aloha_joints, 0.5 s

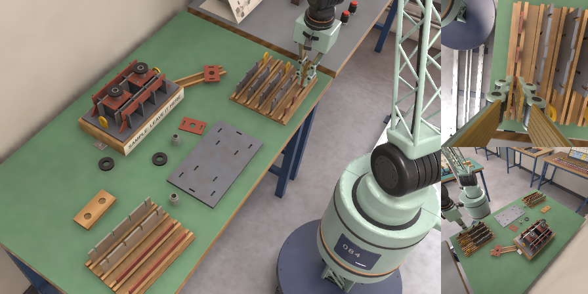R joints 124 19 137 0 24 -123, -244 -406 902, 0 0 -100, -1 -100 0, 4. Torso joints 21. Base. Camera 878 -60 2001, -52 -31 -80, -54 84 3
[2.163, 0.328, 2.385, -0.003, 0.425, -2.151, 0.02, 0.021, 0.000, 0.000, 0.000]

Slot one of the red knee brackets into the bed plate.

[2.006, 0.227, 2.426, -0.007, 0.481, -1.498, 0.00, 0.021, 0.000, 0.000, 0.000]
